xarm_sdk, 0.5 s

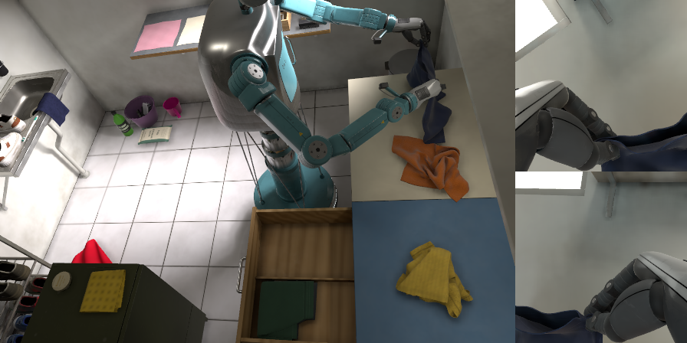R 624 -117 1065, 38 67 -64, 86 0 51, 0, tips 13 39 124, 22 47 125, 3 48 125. L 625 111 1066, 53 -20 -82, -84 -1 -54, 0, tips 16 -38 125, 22 -49 125, 5 -48 126. Base. Camera 355 -1155 2121, -24 56 -79, 97 9 -24
right.set_servo_cartesian([623.6, -116.7, 1065.3, 141.6, -34.8, 114.6])
right.set_gripper_position(0)
right.move_thumb(13.0, 39.3, 124.1)
right.move_index(21.6, 47.0, 124.5)
right.move_middle(3.2, 48.3, 124.8)
left.set_servo_cartesian([625.3, 111.1, 1066.2, -146.6, -9.7, -95.9])
left.set_gripper_position(0)
left.move_thumb(16.0, -37.5, 124.9)
left.move_index(22.4, -49.3, 125.4)
left.move_middle(5.3, -48.2, 125.8)
base.move(0.0, 0.0, 0.0)

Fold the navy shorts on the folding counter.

right.set_servo_cartesian([566.0, -116.4, 1023.8, 139.0, -31.4, 121.7])
right.move_thumb(20.7, 79.4, 100.3)
right.move_index(16.6, 20.0, 107.9)
right.move_middle(5.7, 34.6, 116.5)
left.set_servo_cartesian([567.7, 112.0, 1023.6, -145.0, -9.2, -96.2])
left.set_gripper_position(1)
left.move_thumb(18.3, -63.6, 114.3)
left.move_index(18.8, -32.7, 117.8)
left.move_middle(5.1, -39.5, 121.1)
base.move(-0.1, 0.1, 0.0)
